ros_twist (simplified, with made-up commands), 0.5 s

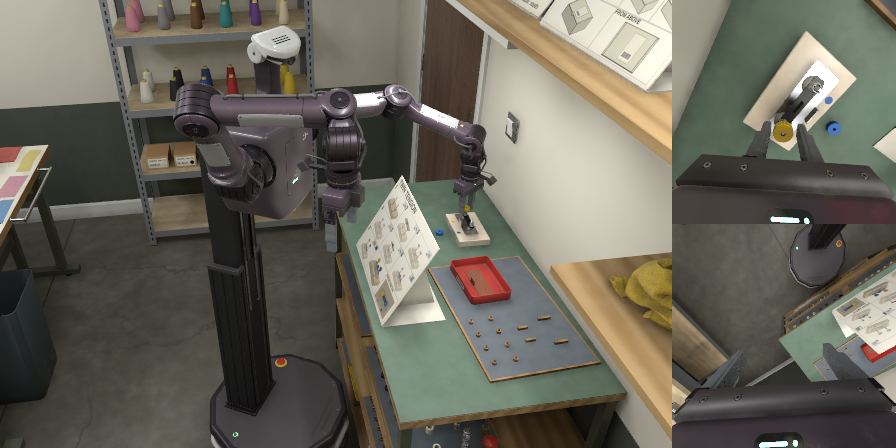R 396 -347 496, 0 0 -100, 0 100 0, 110. L 533 522 83, 0 0 -100, -49 -87 0, 36. Base. Camera 792 -1378 1238, -31 78 -55, 93 36 -1

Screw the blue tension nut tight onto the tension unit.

right_twist: {linear: {x: 0.000, y: 0.000, z: 0.000}, angular: {x: 0.00, y: 0.00, z: 0.00}}
right_gripper: {position: 0.110}
left_twist: {linear: {x: 0.000, y: 0.003, z: 0.001}, angular: {x: 0.00, y: 0.00, z: 0.00}}
left_gripper: {position: 0.036}
cmd_vel: {linear: {x: 0.000, y: 0.000}, angular: {z: 0.000}}
